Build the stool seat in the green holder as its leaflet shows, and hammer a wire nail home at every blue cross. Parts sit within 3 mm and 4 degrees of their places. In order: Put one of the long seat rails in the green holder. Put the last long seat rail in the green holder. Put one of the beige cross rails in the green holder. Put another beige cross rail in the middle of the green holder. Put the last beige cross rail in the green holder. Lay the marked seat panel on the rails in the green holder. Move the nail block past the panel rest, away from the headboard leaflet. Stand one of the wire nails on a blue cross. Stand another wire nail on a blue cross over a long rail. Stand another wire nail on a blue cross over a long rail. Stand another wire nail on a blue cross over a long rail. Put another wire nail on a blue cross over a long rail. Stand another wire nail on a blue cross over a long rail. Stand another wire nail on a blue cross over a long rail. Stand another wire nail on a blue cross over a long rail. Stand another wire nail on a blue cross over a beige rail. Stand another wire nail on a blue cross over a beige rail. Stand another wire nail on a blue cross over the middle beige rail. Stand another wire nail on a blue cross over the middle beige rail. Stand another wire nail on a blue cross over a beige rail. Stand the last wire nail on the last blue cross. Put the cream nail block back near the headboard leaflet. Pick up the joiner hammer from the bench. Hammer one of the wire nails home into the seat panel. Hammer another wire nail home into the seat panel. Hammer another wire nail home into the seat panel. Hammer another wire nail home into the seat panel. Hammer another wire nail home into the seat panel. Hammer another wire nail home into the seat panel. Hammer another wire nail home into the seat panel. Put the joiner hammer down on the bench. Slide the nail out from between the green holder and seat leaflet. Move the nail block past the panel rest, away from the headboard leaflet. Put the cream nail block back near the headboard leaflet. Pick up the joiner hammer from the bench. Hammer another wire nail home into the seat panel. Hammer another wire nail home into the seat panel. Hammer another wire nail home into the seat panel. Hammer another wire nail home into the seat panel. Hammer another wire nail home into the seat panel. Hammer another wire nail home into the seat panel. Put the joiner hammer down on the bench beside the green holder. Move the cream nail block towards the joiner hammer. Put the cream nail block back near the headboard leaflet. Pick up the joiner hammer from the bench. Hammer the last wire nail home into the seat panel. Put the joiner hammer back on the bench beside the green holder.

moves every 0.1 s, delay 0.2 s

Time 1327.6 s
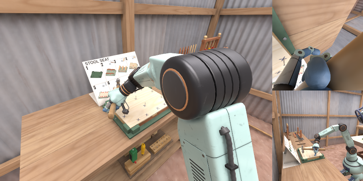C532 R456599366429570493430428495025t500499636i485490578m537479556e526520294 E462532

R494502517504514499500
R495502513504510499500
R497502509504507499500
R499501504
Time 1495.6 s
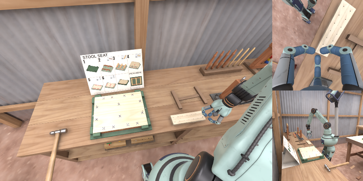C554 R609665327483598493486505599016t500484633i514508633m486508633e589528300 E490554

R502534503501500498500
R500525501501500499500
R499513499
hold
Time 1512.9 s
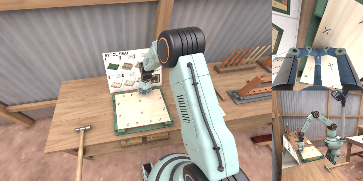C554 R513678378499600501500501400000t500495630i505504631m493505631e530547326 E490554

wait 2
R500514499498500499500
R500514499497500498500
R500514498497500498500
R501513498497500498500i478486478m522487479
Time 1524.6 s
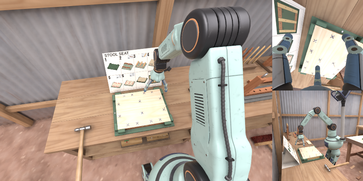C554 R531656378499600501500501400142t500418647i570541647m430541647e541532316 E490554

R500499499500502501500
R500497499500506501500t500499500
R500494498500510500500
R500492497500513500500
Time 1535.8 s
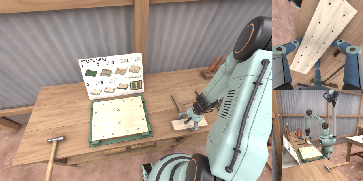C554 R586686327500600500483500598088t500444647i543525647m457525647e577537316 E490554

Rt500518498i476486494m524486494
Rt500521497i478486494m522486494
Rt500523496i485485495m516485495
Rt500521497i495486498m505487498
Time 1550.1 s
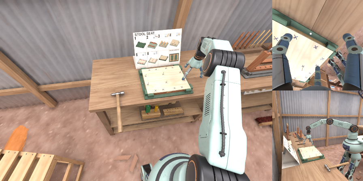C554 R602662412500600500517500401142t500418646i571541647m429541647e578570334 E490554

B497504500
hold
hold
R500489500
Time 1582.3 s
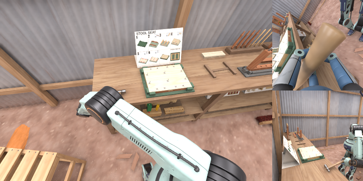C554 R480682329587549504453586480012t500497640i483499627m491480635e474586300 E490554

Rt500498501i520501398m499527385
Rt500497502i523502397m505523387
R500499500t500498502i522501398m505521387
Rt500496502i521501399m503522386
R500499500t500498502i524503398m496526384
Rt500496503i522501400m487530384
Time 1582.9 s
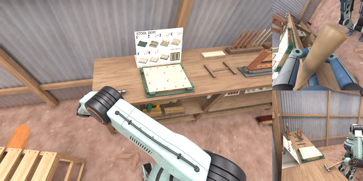C554 R480682329587549504453586480011t500499634i482500626m491481633e474585300 E490554

Rt500498502i525503399m484530384
R500499500t500496503i524501399m486529384
Rt500499502i522501400m485527384
Rt500497503i525502399m483527384
Rt500499502i523500400m485527384
Rt500497503i525502399m484525384
Rt500499502i524500400m484524384
Rt500497503i523500400m482524385
Rt500499502i526502399m483523384
Rt500497503i524500400m483521385
Rt500499502i523500401m480522385
R500498500t500498503i525502400m482521385
R500490500t500499502i523500401m482520385
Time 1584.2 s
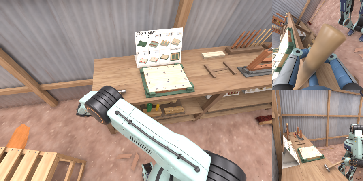C554 R480682329587549504453586480011t500499634i481500626m491482632e474585300 E490554

R500481500t500498503i525501400m480521385
R500475500t500499502i524500400m482521385
R500473500t500497502i523500401m482519385
R500476500t500499501i526501400m480520385
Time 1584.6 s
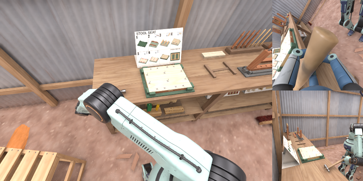C554 R480676329587549504453586480011t500500634i481500626m491482632e475581300 E490554

R500481500t500497502i524500400m482520385
R499490500t500499502i523500401m482519385
Rt500498503i526501400m480520386
Rt500500503i524500401m482520385
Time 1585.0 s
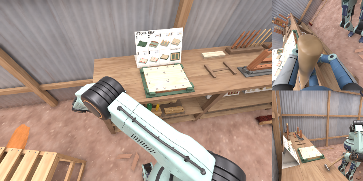C554 R480667330587549503453586479011t500499633i481501626m491482632e476573299 E490554

Rt500498504i523500401m482519385
Rt500500503i525501400m480520385
Rt500498503i523499401m480520386
Rt500500501i525501400m482519385
Ri524499400m482518385
Rt500502500i523499401m480519386
Rt500501500i526501400m482519385
R500501500t500503499i524499401m482518385
R500509500i523499401m480519386
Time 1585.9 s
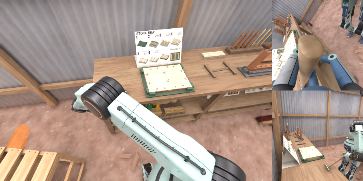C554 R479667329587548503453586479010t500500634i481501625m491482632e476572299 E490554

R500518500t500504498i526501400m482519385
R500523500i524499401m482518386
R500524500t500506497i523499401m480519386
R501524500502500501500t500498500i525501400m482519385
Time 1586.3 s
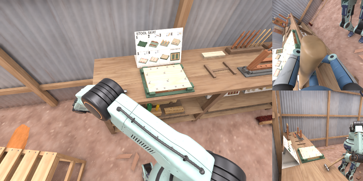C554 R479671329587548503453586479011t500501633i481501625m491482632e476576300 E490554

R501522501503500501500t500495501i523499401m482518386
R501519501504500501500m480519386
R502517501505500501500t500494502i526501400m482519386
R503516501506499502500t500496502i523499402
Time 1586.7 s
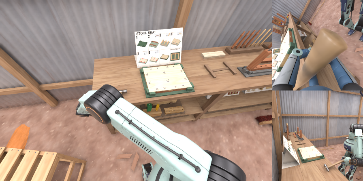C554 R480681330587549504453586482011t500500632i481501625m491482631e474584300 E490554

R503515501507499502500t500497502i526501400m480520387
R502514500507500502500i525499401m482520386
R501512500505500501500i523499402m482519386
R501507500503500501500i526501401m480520387
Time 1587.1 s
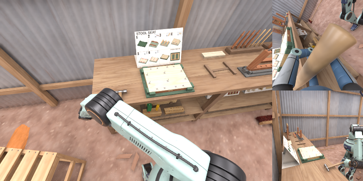C554 R481688330586550509451587489011t500499631i481501625m491482631e474588300 E490554

Rt500498503i525499401m480519387
Ri524499402m482519386
Ri526501401m482518386
Rt500494505i525499401m480519387
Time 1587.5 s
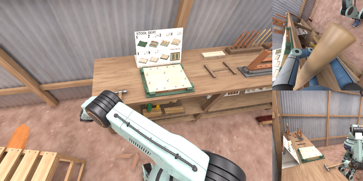C554 R481692330586550512450587493011t500500631i480501625m491482631e473590299 E490554

Ri524499402m482519386
Rt500498503i526501401m482518386
Rt500499503i525499401m480519387
Rt500494505i524499402m482519386
Rt500494505i526501401m482518386
Rt500493505i519495404m509516390
Rt500487509i503486424m525505406
Rt500461518i494482468m532498443
Rt500435518i522492515m513506492
Rt500428515i568522537m467534518
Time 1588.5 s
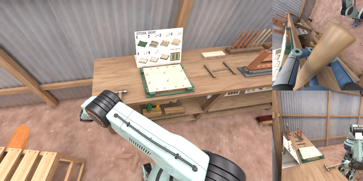C554 R481692330586550512450586493016t500499632i475506619m491481631e473590299 E490554

Rt500432509i587534528m438551515
Rt500466496i574534512m431551511
Rt500485497i546521492m458532498
Ri523510491m482518494
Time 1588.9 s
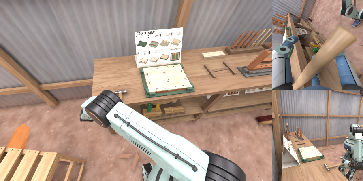C554 R481692330586550512450586493097t500428648i542527656m455516651e473590299 E490554

Rt500503500i504502497m504502498
Rt500515499i493496499m511496499
Rt500516499i491495500m512495500
Rt500511499i494497499m511495500
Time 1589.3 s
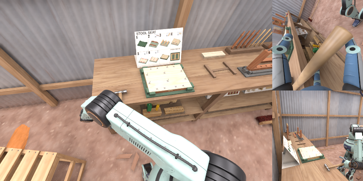C554 R481692330586550512450586493142t500422647i570540648m430538646e473590299 E490554

Rt500505500i494497499m512494500
Rt500503500i493496499m512494500
Rt500503500i492496499m512494500
Rt500504500i491496500m512494501
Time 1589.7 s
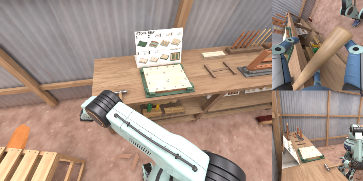C554 R481692330586550512450586493114t500436646i560534647m445530646e473590299 E490554

Rt500506500i490495500m512494500
Rt500508500i490494500m505497501
Rt500508500i490494499m505498500
Rt500508500i490494499m503498499
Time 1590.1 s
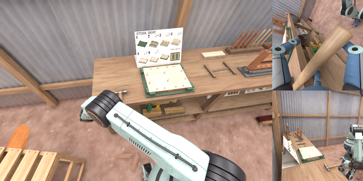C554 R481692330586550512450586493092t500442646i549528647m459523646e473590299 E490554

Rt500508500i495498500
Rt500505500i495498499
Rt500505500
Rt500501500i497498500m501499500
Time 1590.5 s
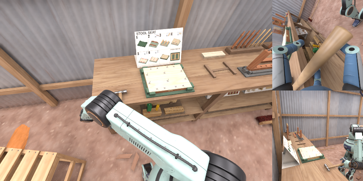C554 R481692330586550512450586493075t500452646i540523646m463521645e473590299 E490554

Rt500506500i492495499m507496499
Rt500501500i499499500m501500500
Rt500505500i494496499m506497499
Rt500500499i504502500m496502500
hold
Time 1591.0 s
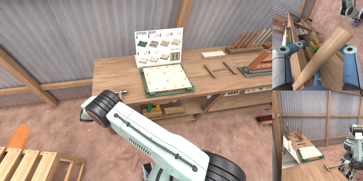C554 R481692330586550512450586493064t500457646i533519645m466519645e473590299 E490554

Rm496503501
hold
Rt500504495i494497491m506497491
Rt500510491i490494487m510494487
Rt500512488i491495489m509494489
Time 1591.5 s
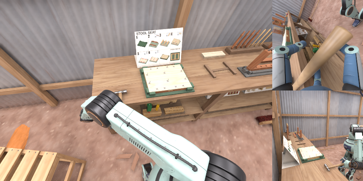C554 R481692330586550512450586493070t500457645i537521645m463522645e473590299 E490554

Rt500510495i497498500m503498500
Rt500510497i489494497m511494497
Rt500497501i499499499m501499499
Rt500496498i500500497m500500497
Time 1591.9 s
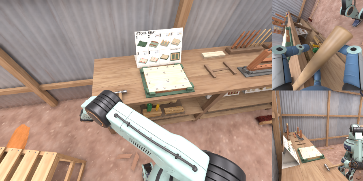C554 R481692330586550512450586493046t500469635i527516634m473516634e473590299 E490554

Rt500497498i503502499m497502499
Rt500504498i495497500m505497500
Rt500511499i491495500m508495500
Ri494497500m505497500
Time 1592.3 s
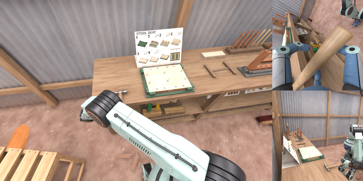C554 R481692330586550512450586493043t500469634i525514633m475514633e473590299 E490554

Rt500505500i495497500m505497500
Rt500502500
Rt500502500
Rt500501499i499499499m501500499
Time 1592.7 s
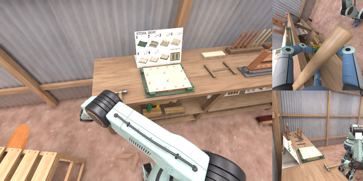C554 R481692330586550512450586493026t500479633i518511633m482510633e473590299 E490554

Rt500502498i495497497m505497497
Rt500506496i489493493m511494493
Rt500512493i482490487m517490487
Rt500517488i478487480m522488480
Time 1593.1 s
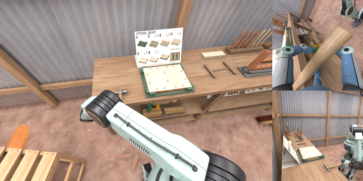C554 R481692330586550512450586493021t500480632i516509632m485509632e473590299 E490554

Rt500515491i482489485m518490485
Rt500510495i484492488m516493489
Rt500507498i488494493m513495493
Rt500505499i490496495m510496495
Rt500502500i494498498m506499498
Rt500499502i499501501m501501501
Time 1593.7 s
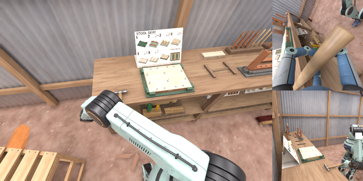C554 R481692330586550512450586493000t500491629i506502629m494502629e473590299 E490554

Rt500498501i500501501m500501501
Rt500499501
hold
Rt500508495i489494491m511495492
Rt500515489i481490482m520490483
Rt500517487i478488477m522488478
Rt500512491i482491484m518491484
Rt500509494i486493489m514493489
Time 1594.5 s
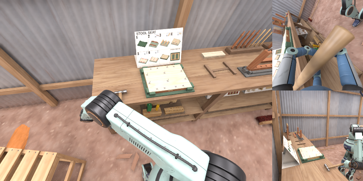C554 R481692330586550512450586493000t500492630i506502630m494502630e473590299 E490554

Rt500505496i491495493m509495493
Rt500501499i497498497m504498497
Rt500498501i501500500m500501500
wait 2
R500499500t500501499i498499498m502499499
R500494501497499499500t500509494i488493490m511493491
R500488501495499498500t500515488i480489480m519489481
R500485501494500498500t500515488i480489479m519489480
R500484501493500498500t500511491i485491485m515491485
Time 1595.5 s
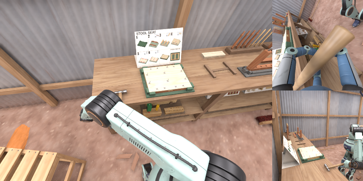C554 R481691330586550511451587492000t500491631i507502631m494502630e473589299 E490554

R499483501492500497500t500507495i490494491m510494491
R499483500493500497500t500503498i494497495m505497495
R500485500494500498500t500498501i500500499m500499500
R501488500495500498500t500497501i502501501m498500501
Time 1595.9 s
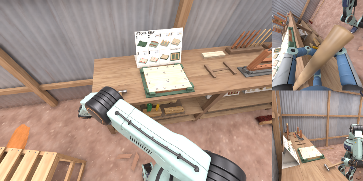C554 R481684331588548507454587482000t500492630i506501630m494502630e474586300 E490554

R500493501
hold
R500500500499501500500t500507495i491495492m509495492
Rt500515489i482490482m518490482
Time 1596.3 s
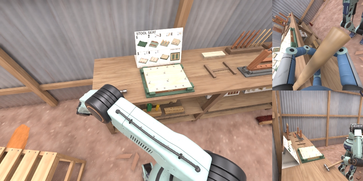C554 R481678331589546504456587476002t500489631i508502631m493502631e475584301 E490554

R500500500500500500500t500517487i478488477m521488477
Rt500516488m521489479
hold
Ri479489478
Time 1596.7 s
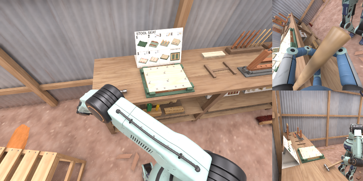C554 R481678331589546503456587476000t500492630i506501629m494502629e475584301 E490554

Ri478489478m522488478
R500498500
R500496500501500500500
Rt500516487
Ri477489477m523488477
hold
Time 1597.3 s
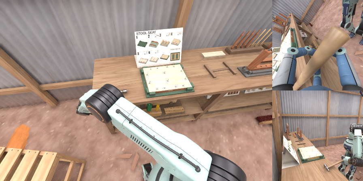C554 R481678331589546503456587477000t500492630i506501630m494502630e475583301 E490554

hold
Rt500515491i478489483m522489483
Rt500525494i480491494m519490495
Rt500536498i493500513m506498513
Rt500538497i509508520m490506521
Rt500536489i506505513m492501513
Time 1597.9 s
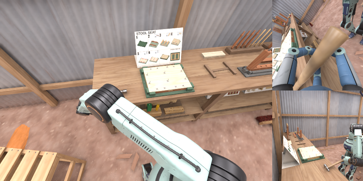C554 R481677331589546503456587477000t500493634i505502634m495502634e475583301 E490554

Rt500529484i506500506m494498506
Rt500531480i499495501m500493501
Rt500526484i492489498m507489498
Rt500521487i453463465m547463462
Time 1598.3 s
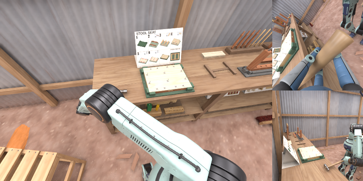C554 R481677331589545503456587477023t500502650i516525655m483520655e475583301 E490554

Rt500510488i448452407m553457399
Rt500498488i482473373m517477370
Rt500500487i498488375m506495371
Rt500508488i514498387m509512379
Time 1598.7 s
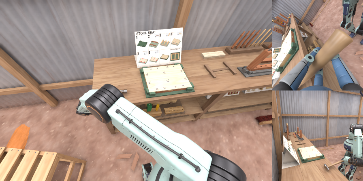C554 R481677331589545503457587477006t500503649i502516650m494512651e475583301 E490554

Rt500507493i516503393m507520384
Rt500506494i518504393m506520387
Rt500506496i518503394m508518389
Ri516504395m507518389
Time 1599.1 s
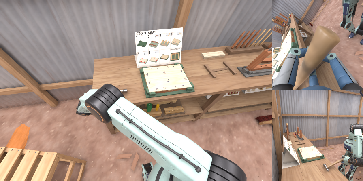C554 R481677331589546503456587477015t500490642i483498628m491481633e475583301 E490554

R500499500i518504395m504520389
Ri517505395m506520389
Ri519506394m505519389
Ri518506395m502520388
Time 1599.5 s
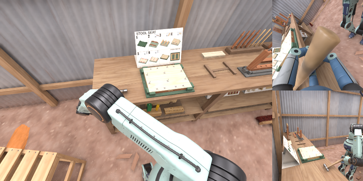C554 R481677331589546503456587477014t500492638i483498627m491482632e475583301 E490554

R500499500t500504500i520509394m504520389
Ri518507394m503520389
R500499500i521510393m501521388
Ri518508395m503521388
Ri521510393m503520389
Ri518507395m501521387
Ri521509394m503521388
Ri518507395m503520388
Ri521509394m501521387
Ri519508394m503521388
R500504500501500501500i521509394m504520388
R501511499504500501500i519508394m501522387
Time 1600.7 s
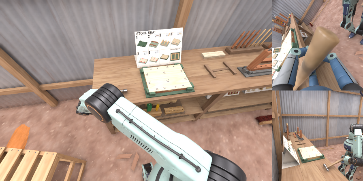C554 R481677331589546503456587477014t500492638i483498627m491482631e475583301 E490554

R501516499506501502500i520509394m501521387
R500518499507501502500i520508394m504520389
R500518499507501502500i517508395m503520388
R501519499506501503500i520508394m501521387
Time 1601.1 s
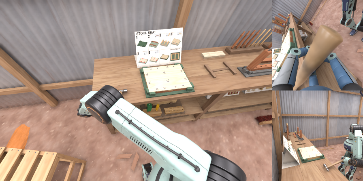C554 R481682330588547505454587483014t500492638i483498627m491482631e475585301 E490554

R501518499506501503500i517508395m503521388
R501517499506501502500i519508394m504520388
R500512499504500502500i518508395m501522387
R500505500502500501500i519508394m503521388
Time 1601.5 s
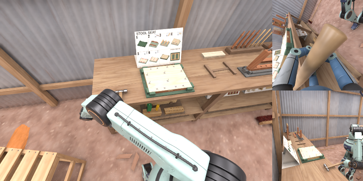C554 R482690330587549509451587492014t500492638i483498627m491482631e474589300 E490554

R500501500i518508395m503520388
Ri520508394m501522387
Ri518508395m503522388
Ri520510394m503520388
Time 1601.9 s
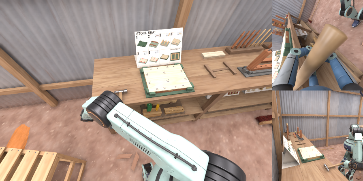C554 R482693330586550510451587494014t500493639i483498627m491482632e473592300 E490554

Ri518508395m501522387
Rt500505501i520510394m503522388
Ri518508395m504521388
Rt500501503i508501401m512516393
Rt500486510i489490429m527507421
Rt500455516i492493475m527503467
Rt500433512i527510516m493520509
Rt500436511i582535532m442549517
Rt500450497i587539526m430558516
Rt500482495i570534507m434548502
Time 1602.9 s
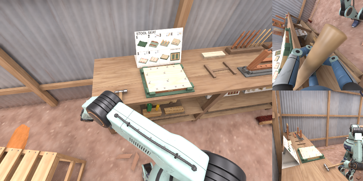C554 R482693330586550510451587494030t500470652i481506622m494482629e473592300 E490554

Rt500491496i537515492m470526491
Rt500494497i515503495m493508496
R499500500500500502500t500509498i495493498m513495500
R498500499499500506500i490492499m514493501
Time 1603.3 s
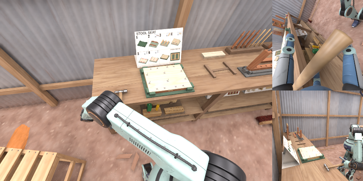C554 R482693330586550510451587494142t500420649i568544649m423541645e473591300 E490554

R497500499499500510500
R496501500499500514500t500508499i495497498m510495500
R495501500498500516500t500506499i492495499m511494500
R495501499498500518500t500505499i491494500m511494500
